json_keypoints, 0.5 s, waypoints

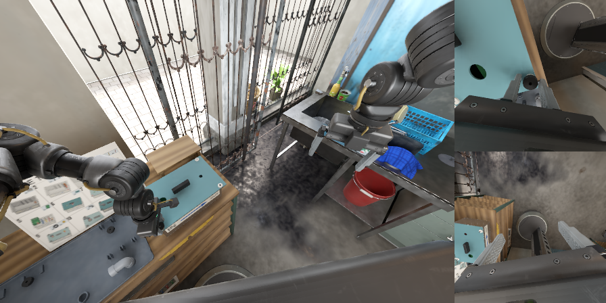R 358 -350 431, 0 0 -100, -58 -81 0, 110. L 344 205 158, 0 0 -100, -100 0 0, 36. Base. Camera 128 -12 768, 66 -10 -74, -15 -99 0
{"right": {"points": [358.4, -350.5, 550.9, 395.8, -297.5, 430.8, 320.0, -403.2, 430.9]}, "left": {"points": [343.7, 205.1, 277.8, 316.1, 205.3, 157.7, 372.1, 205.0, 157.9]}, "base": [0.0, 0.0, 0.000]}

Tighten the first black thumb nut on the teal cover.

{"right": {"points": [358.2, -350.5, 550.9, 395.7, -297.6, 430.9, 319.9, -403.2, 431.0]}, "left": {"points": [344.4, 205.4, 277.6, 332.7, 180.2, 157.6, 356.2, 231.0, 157.7]}, "base": [0.0, 0.1, 0.000]}
